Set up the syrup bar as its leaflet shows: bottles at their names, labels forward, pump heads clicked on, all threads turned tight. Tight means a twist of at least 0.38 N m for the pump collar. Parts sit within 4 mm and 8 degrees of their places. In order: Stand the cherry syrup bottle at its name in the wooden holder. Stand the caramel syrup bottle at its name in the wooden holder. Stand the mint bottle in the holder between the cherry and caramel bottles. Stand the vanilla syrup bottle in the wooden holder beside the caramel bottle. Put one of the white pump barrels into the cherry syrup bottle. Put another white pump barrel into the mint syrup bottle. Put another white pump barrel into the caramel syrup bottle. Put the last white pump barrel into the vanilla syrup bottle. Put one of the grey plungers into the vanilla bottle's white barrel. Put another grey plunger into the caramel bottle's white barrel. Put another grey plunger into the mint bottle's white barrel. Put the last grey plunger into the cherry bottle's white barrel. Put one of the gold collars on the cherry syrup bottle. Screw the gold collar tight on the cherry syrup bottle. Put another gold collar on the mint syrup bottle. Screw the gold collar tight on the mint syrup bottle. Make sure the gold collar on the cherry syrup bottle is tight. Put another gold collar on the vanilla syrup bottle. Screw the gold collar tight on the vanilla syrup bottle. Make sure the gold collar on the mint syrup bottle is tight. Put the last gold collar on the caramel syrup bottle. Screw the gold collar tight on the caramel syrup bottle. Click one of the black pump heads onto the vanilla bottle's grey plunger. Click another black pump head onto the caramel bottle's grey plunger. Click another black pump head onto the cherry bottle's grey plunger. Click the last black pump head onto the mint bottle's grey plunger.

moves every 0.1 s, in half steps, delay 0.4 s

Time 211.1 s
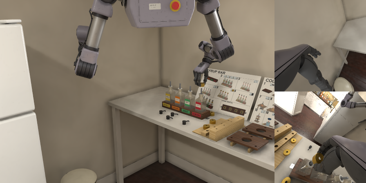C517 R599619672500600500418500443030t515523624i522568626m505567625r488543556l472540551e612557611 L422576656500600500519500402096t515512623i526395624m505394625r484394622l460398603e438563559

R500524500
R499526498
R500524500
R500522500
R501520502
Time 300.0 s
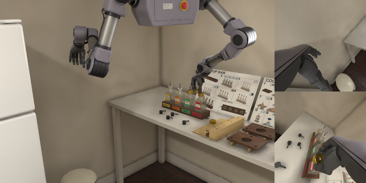C517 R590626662500600500460500592030t515523624i522568626m505567625r488543555l472540550e625536575 L412576650500600500544500410096t515512623i526395624m505394625r484394622l460398603e452563561

R486494523500484500500
R473488548500464500500
R460482573500444500500
R455480579500432500500
R454478581500426500500
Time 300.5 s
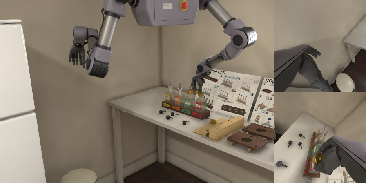C517 R590626660500600500460500592030t515523624i522568626m505567625r488543555l472540550e625536574 L412576649500600500544500410096t515512623i526395624m505394625r484394622l460398603e452563561

R458480576498428501500
R459482571498428501500
R460482569499426502500
R461480571499426502500
R462480572500426500500
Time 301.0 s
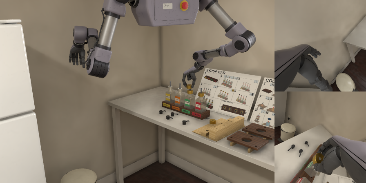C517 R578621681501600500414500551029t515523624i522568626m505567625r488543555l472540550e635544604 L412576650500600500544500410096t515512623i526395624m505394625r484394622l460398603e452563561

R458482574500426500500
R457486572498426501500
R456486576498426501500
R455486577499428498500
R455488577499432498500
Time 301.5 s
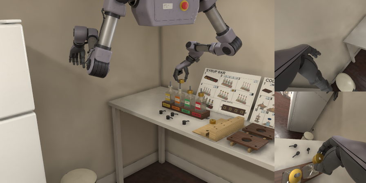C517 R569617698500600501400500493029t515523624i522568626m505567625r488543555l472540550e629552628 L412576650500600500544500410096t515512623i526395624m505394625r484394622l460398603e452563561

R459492569499442498500
R471504549499460498500
R484516522499478498500
R495518504499490496500
R497510503499494498500
